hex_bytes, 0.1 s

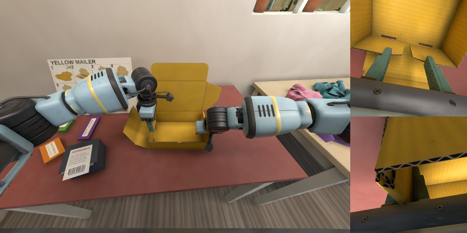R 144 466 345, 4 90 44, -100 4 0, 14. L -104 401 346, -1 100 -1, -1 -1 -100, 57. Base. Head 0 46. Camera 492, 0 72 70, 100 0 0

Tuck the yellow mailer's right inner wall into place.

80B7D87FE8B58137A1A528008337597EB80F9B17C9800800800800800
